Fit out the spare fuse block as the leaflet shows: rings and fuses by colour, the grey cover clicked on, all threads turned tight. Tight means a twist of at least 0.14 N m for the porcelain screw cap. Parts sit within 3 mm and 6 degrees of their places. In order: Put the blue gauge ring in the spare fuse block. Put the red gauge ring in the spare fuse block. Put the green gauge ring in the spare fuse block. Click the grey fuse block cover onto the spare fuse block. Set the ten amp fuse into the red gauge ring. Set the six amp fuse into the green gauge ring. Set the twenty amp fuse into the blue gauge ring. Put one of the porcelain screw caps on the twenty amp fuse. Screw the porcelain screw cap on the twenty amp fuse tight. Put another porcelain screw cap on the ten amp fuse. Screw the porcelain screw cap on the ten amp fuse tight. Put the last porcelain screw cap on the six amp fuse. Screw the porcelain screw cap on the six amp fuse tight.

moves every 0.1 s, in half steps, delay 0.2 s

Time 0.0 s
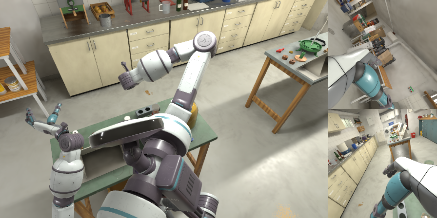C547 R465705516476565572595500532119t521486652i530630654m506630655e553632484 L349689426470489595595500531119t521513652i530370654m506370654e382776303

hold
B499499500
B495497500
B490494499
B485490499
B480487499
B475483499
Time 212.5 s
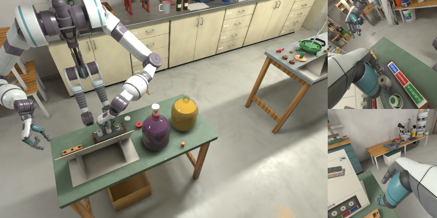C547 R325755417563575481470500404024t521527653i522589655m508554593e209720526 L406772458501600499599499512015t520468653i524421655m509445579e479711558

L502498500504572499500
L502498500503566497500
L502498498502566498500
L502498498502566498500
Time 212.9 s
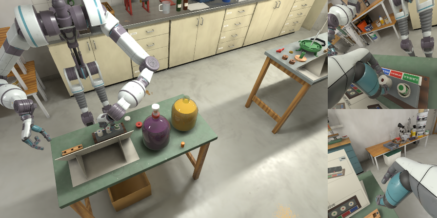C547 R325755417563575481470500404024t521527653i522589655m508554593e209720526 L406772458500600499593500464016t522468653i524421655m509444578e475709547

L499498496502558498500
L499498496502540498500
L501498496502522498500
L501498496502512498500
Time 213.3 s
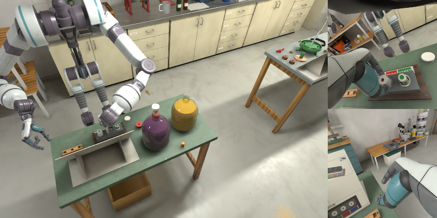C547 R325755417563575481470500404024t521527653i522589655m508554593e209720526 L406772458500600500568500427016t523468653i525421655m509444578e469706534

hold
L501498496500502498500
hold
hold
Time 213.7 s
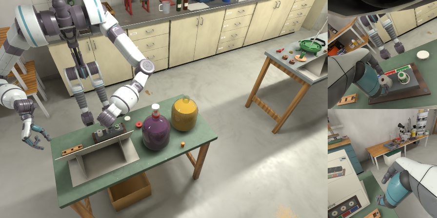C547 R325755417563575481470500404024t521527653i522589655m508554593e209720526 L406772459500600500564500423016t523468653i524421655m509444578e468705532

L501498496500512500500
L502498498500522500500
L499498496500524498500
L499498496500518498500
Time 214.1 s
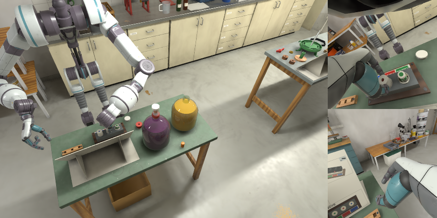C547 R325755417563575481470500404024t521527653i522589655m508554593e209720526 L406772459500600500558500418016t523468653i524421655m509444578e468705530

L499498496500512498500e499484484
L501498496500508498500e505478485
Le504484489
hold
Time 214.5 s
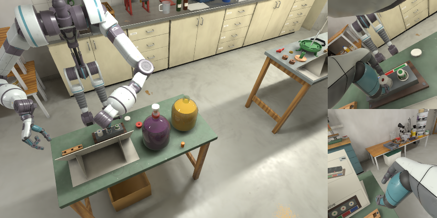C547 R325755417563575481470500404024t521527653i522589655m508554593e209720526 L406772459501600500550500413016t524468653i524421655m509444578e467702527

Lt500478494i503524492
hold
L502498498500502500500
L499498496500512500500
L499498496500522500500e497478478
L499498496500522500500e501468475
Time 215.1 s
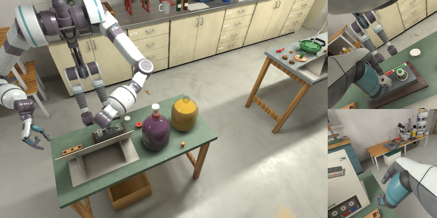C547 R325755417563575481470500404024t521527653i522589655m508554593e209720526 L406772459501600501548500412016t524468653i523421655m509444578e467701526

L500498498500518500500t498478494
L500498498500512498500e499482486
L500498498498508498500
hold
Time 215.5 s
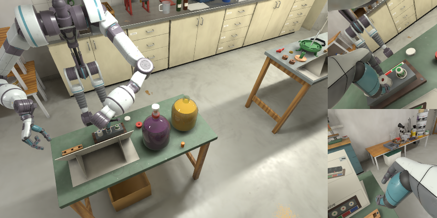C547 R325755417563575481470500404024t521527653i522589655m508554593e209720526 L406772459500600501537501407016t526468653i523420655m509444578e467697523

L499498496500502500500t496478494i504525492
hold
hold
Lt496484496i503520494
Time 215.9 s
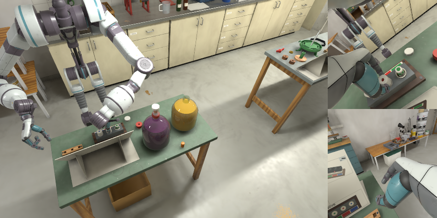C547 R325755417563575481470500404024t521527653i522589655m508554593e209720526 L406772459501600500534500406016t526468653i523420655m509444578e467696522

L500498498498500500500t499495499i501507499
L500498498498498500500t500501500i500500499
L500500498500496500500i500500499
L500500498500494498500t500501500i500500499
L500500500500494498500
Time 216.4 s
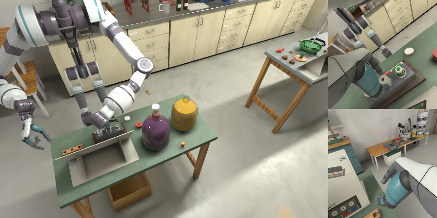C547 R325755417563575481470500404024t521527653i522589655m508554593e209720526 L406772459500600500535500406018t526469653i523418656m509444578e468696523

L500500500500494500500t500503500i500498500
L500500500t498506500i499493500m500501504
L500500500500498500500t497505500i499492500m500502509
Lt497502500i500496500m500502509
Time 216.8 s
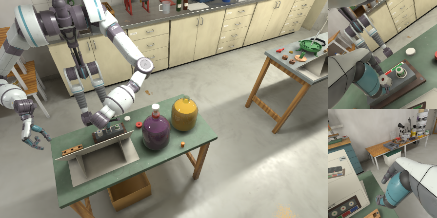C547 R325755417563575481470500404024t521527653i522589655m508554593e209720526 L406772458501600500539500408021t526471653i523416655m509444579e468697523

Lt498499500i500500499m500500508
Lt498498500i500502500m499500505
L500496500500498500500t499501500i500498500m499500504
L500482500500488500500t499503500
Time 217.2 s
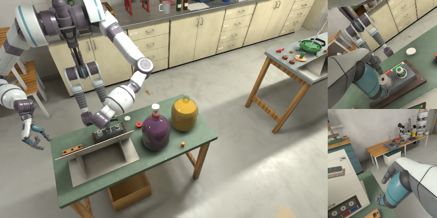C547 R325755417563575481470500404024t521527653i522589655m508554593e209720526 L406772458501600500540500408026t523474653i522410655m509446589e468697523

L500466500500476500500
L502458500500472500500
L502460500500468502500i499499500
L500476500500452502500
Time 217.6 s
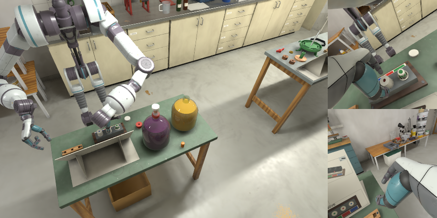C547 R325755417563575481470500404024t521527653i522589655m508554593e209720526 L406769458501600500547500412028t521476653i522408655m508446592e470696525

L500492500500432500500e536510553
L500500502500414500500e542516573
L502498500498404502500
L502500502498400502500
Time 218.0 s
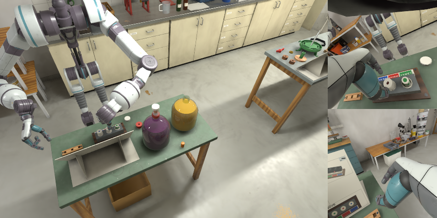C547 R325755417563575481471500404024t521527653i522589655m508554593e209720526 L406764458502600501574499432029t521476653i522408655m508446593e475697532

L502502502498400502500e544516599
L502500500498400502500
L500500500497400503500
L500500502497406503500
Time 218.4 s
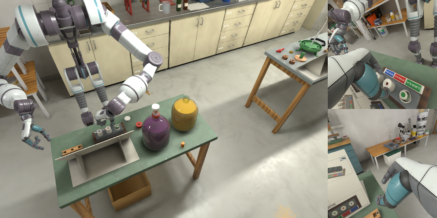C547 R325755417563575481471500404024t521527653i522589655m508554593e209720526 L406764458502600502600498495029t521476653i522408655m508446593e483700549

L500500502496412501500
L500500500496416501500
L498500500496416501500
L498502500498416500500
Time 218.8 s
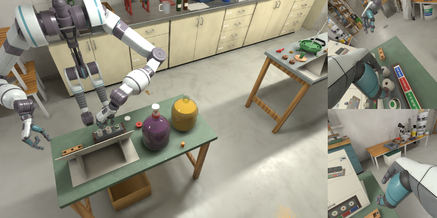C547 R325755417563575481471500404024t521527653i522589655m508554593e209720526 L406763458500600503577498564029t521476653i522408655m508446593e488704568

L498500500498414498500
L498500500498414498500
L500500500497428497500
L505498503497448497500
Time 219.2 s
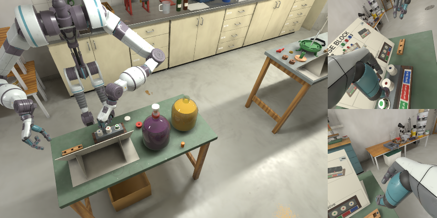C547 R325755417563575481471500404024t521527653i522589655m508554593e209720526 L406763458498600502528499596029t521476653i522408655m508446593e482715575

L525490519499464496500
L548482541499470496500
L568474559500472498500
L578470567500470498500
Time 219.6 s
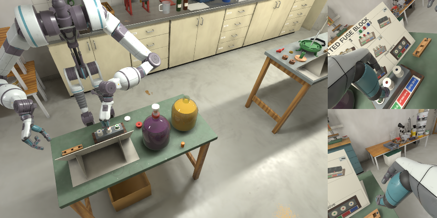C547 R325755417563575481470500404024t521527653i522589655m508554593e209720526 L408762460498600501495499600029t521476653i522408655m508446593e478720578

L580466568500468498500e537460574
L578468569502468498500
L580466568502468498500
L580470568502468500500
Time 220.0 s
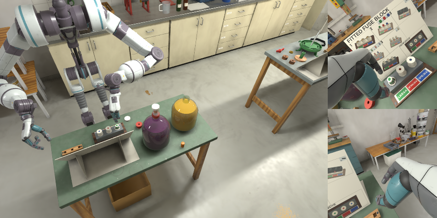C547 R325755417563575481471500404024t521527653i522589655m508554593e209720526 L423756473498600500474500596029t521476653i522408655m508446593e484715593

L580468568502468500500
L581468570502470500500e531436569
L582470568502468498500e533428567
L586476565502468498500
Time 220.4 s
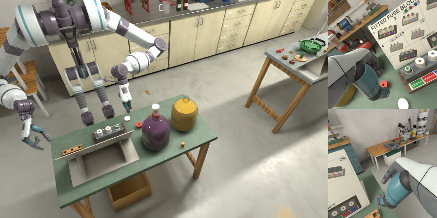C547 R325755417563575481471500404024t521527653i522589655m508554593e209720526 L439750487498600499452500588029t521476653i522408655m508446593e490705608

L589482562502468500500
L591492560502468500500
L594500557502470500500
L595508553502470500500
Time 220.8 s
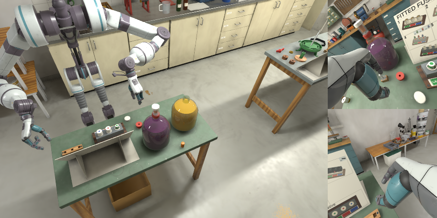C547 R325755417563575481471500404024t521527653i522589655m508554593e209720526 L457744500499600499434500575029t521476653i522408655m508446593e496689623

L599514548502470500500
L598522544502472498500
L599526540500472498500
L599530540500474500500
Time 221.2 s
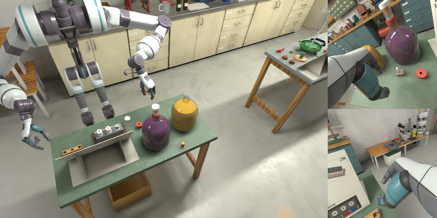C547 R325755417563575481471500404024t521527653i522589655m508554593e209720526 L479746513499600500418499557029t521476653i522408655m508446593e499669636

L599530540500474500500
L598532538502474498500
L596532538502472498500
L596532538500472498500
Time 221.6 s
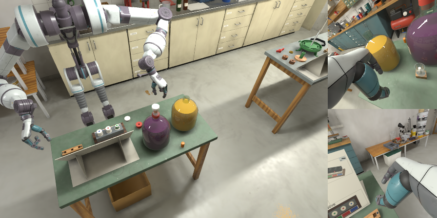C547 R325755417563575481471500404024t521527653i522589655m508554593e209720526 L496752520499600500410499543029t521476653i522408655m508446593e500661639

L599532540500474498500
L599532540500474500500
L599532540500474500500
L596532536500474498500
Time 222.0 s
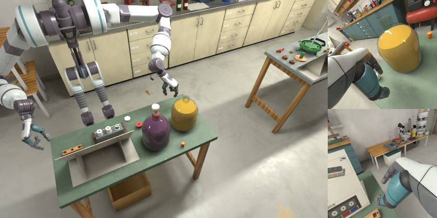C547 R325755417563575481470500404024t521527653i522589655m508554593e209720526 L519759529499600500403499523029t521476653i522408655m508446593e500656641

L589536534502476498500e501514494
L576544530502478498500e499526494
L551548519500486498500
L523550509
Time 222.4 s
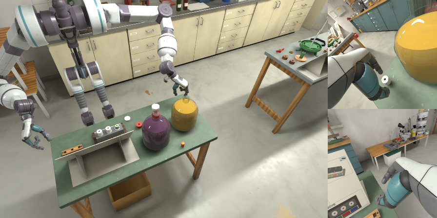C547 R325755417563575481470500404024t521527653i522589655m508554593e209720526 L536765536499600500400499507029t521476653i522408655m508446593e500657640

L504532501500498498500
hold
hold
hold
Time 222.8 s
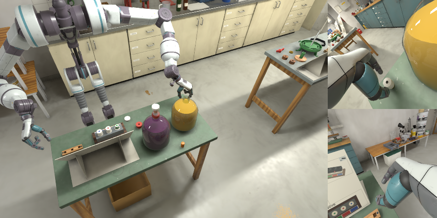C547 R325755417563575481470500404024t521527653i522589655m508554593e209720526 L543775539499600500400499500029t521476653i522408655m508446593e499664639

L504514501
L509526502502502500500
L509536504
L506534501
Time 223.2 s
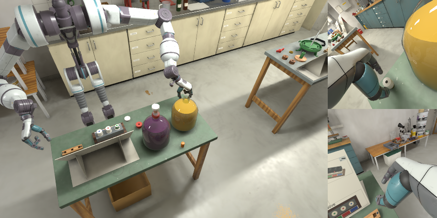C547 R325755417563575481470500404024t521527653i522589655m508554593e209720526 L543775539500600500400500500029t521476653i522408655m508446593e499665639

L502534502
L500528500
L500518500500500498500
hold
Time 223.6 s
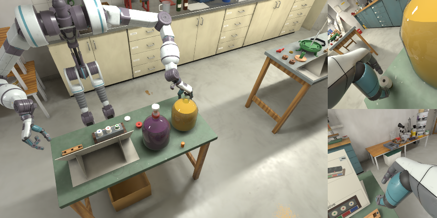C547 R325755417563575481470500404024t521527653i522589655m508554593e209720526 L545783539500600501400500501029t521476653i522408655m508446593e498671638

hold
hold
Lt500496500i500504500
Lt500495500i501505500
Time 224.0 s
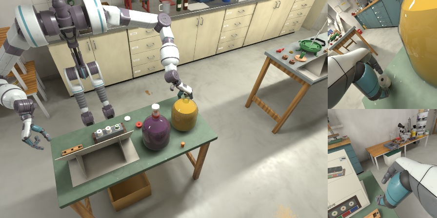C547 R325755417563575481470500404024t521527653i522589655m508554593e209720526 L545785539500600501400500501029t521476653i522408655m508446593e498672638

Lt500495500i501505500
Lt500496500i501505500
Lt500496500i500505500
Lt500496500i500505500
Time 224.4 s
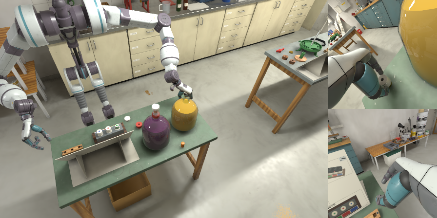C547 R325755417563575481470500404024t521527653i522589655m508554593e209720526 L545785539500600501400500501022t522471653i523412655m508446592e498672638

Lt500496500i500505500
Lt500501500i501505500
Lt500495499i501505499m500500499
Lt501488497i502510497m501500496
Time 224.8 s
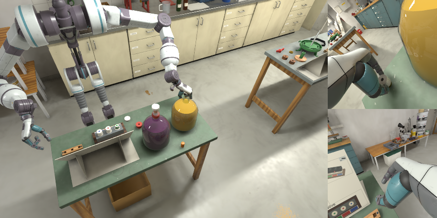C547 R325755417563575481470500404024t521527653i522589655m508554593e209720526 L545784539500600501400500501017t522469654i523418655m508446592e498672638

Lt502482496i502514496
Lt501483496m500500496
Lt501483496i501515496m500500496
Lm500500496
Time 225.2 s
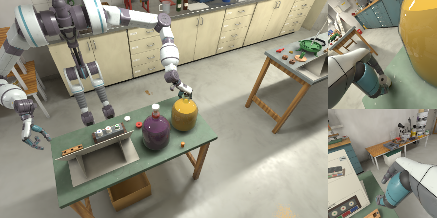C547 R325755417563575481470500404024t521527653i522589655m508554593e209720526 L545785539500600501400500501014t522467653i524419655m509446589e498672638

Li502516496m500500496
hold
Lm500500496
L500488500
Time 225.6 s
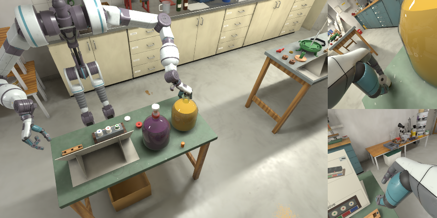C547 R325755417563575481470500404024t521527653i522589655m508554593e209720526 L545785539500600501400500501014t521467653i523419655m509446584e498672638

L500470500
L487454495500502500500t502484496m500499498
L460452484500504500500
L431460474500508500500
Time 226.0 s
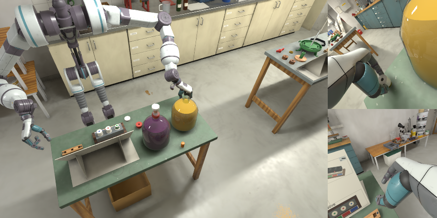C547 R325755417563575481470500404024t521527653i522589655m508554593e209720526 L545781539501600500400501501014t521467653i523419655m509446580e498670638

L410474464500512502500
L399484461500514502500
L396486457500514500500
L395486458500512500500
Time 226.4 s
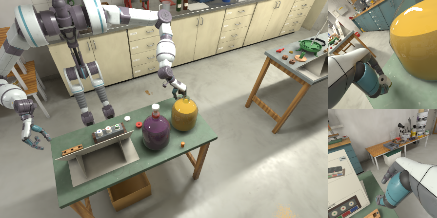C547 R325755417563575481470500404024t521527653i522589655m508554593e209720526 L530773533500600500400500507015t522467653i523419655m509445579e499666639

L395486459500512502500
L395486459500514502500e493544479
L397486459502514500500e492548475
L397486459502514500500
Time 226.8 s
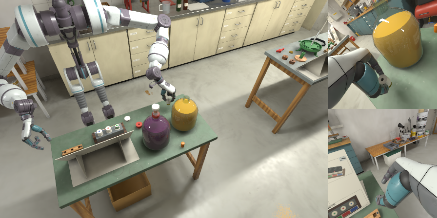C547 R325755417563575481470500404024t521527653i522589655m508554593e209720526 L506770524501600500402501518015t522467653i523419655m509445579e497676636

L396486457500512502500
L396488455500514502500
L397486451500514502500
L401484448500514500500e480572445
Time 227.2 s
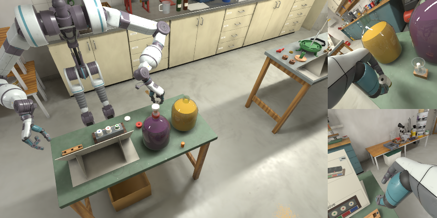C547 R325755417563575481470500404024t521527653i522589655m508554593e209720526 L487767516501600500403501525015t522467653i523419655m509445579e495685632

L404484445500514500500e478570437
L407484438500516500500e474570430
L410482434500516500500e471570424
L411482431500516502500e468566417
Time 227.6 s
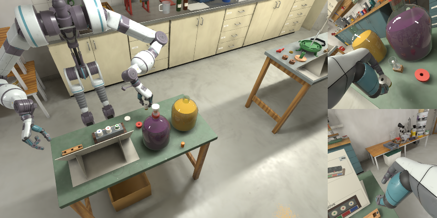C547 R325755417563575481470500404024t521527653i522589655m508554593e209720526 L465763503501600500407501537015t522467653i523419655m509445579e489704617

L415482430500516502500e467560413
L416482426500516500500e465552407
L416484426500516500500e463546406
L416480426500516500500e461540404
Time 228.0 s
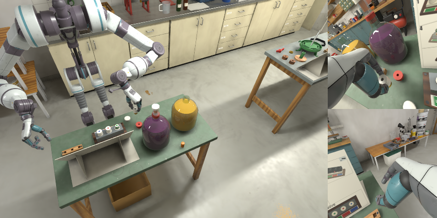C547 R325755417563575481470500404024t521527653i522589655m508554593e209720526 L449760491501600500411500546015t522467653i523419655m509445579e485714604

L417482428500516502500e461534404
L417484428500516500500e459530407
L419488428500516500500e458524409
L436502442498512500500
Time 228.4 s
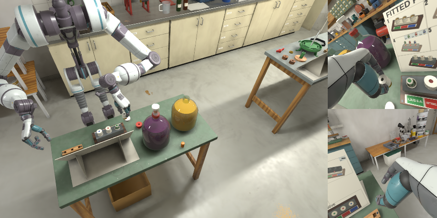C547 R325755417563575481470500404024t521527653i522589655m508554593e209720526 L430756474501600501418500557015t522467653i523419655m509445579e475724580

L462526465
L485534489500494500500
L498520498500476500500
L500504500498468500500
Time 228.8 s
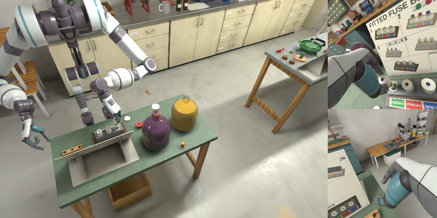C547 R325755417563575481470500404024t521527653i522589655m508554593e209720526 L420760465501600501420500560015t522467653i523419655m509445579e468728570

L500500500498476500500
L500500500500484500500e489506486
L500500500500488500500e507488478
L500500500500488500500e522470471
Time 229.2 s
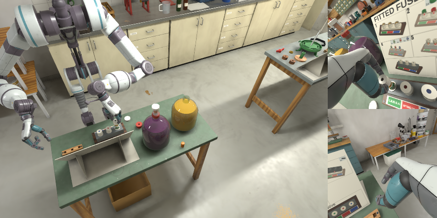C547 R325755417563575481470500404024t521527653i522589655m508554593e209720526 L420760465500600500411500545015t522467653i523419655m509445579e463731568

L498498498500490500500e539452461
L492496493500490500500e557422441
L495500497500490502500e570396427
L506498501502486500500e564396435
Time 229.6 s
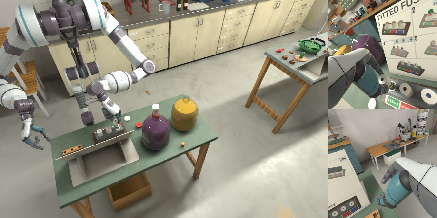C547 R325755417563575481470500404024t521527653i522589655m508554593e209720526 L419760465501600500407501538015t522467653i523419655m509445579e470722560

L510500506502486502500e535430455
L505498503502486502500e516456468
L498498502502482502500e516442451
L498498498502474502500e517414429
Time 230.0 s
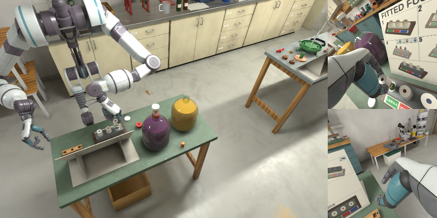C547 R325755417563575481470500404024t521527653i522589655m508554593e209720526 L421760465501600500405501530015t522467653i523419655m509445579e479708551

L502498498502474502500e515422435
hold
hold
L500498502500500500500
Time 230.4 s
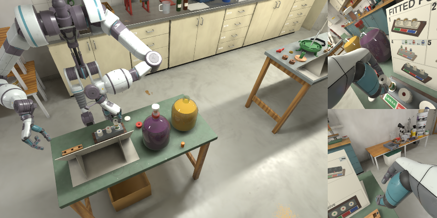C547 R325755417563575481470500404024t521527653i522589655m508554593e209720526 L421760465501600500401501514015t522467653i523419655m509445579e482694540

L500498500500500500500
L498500500500512500500
L498500498500532500500e521470510
L500500500500550500500
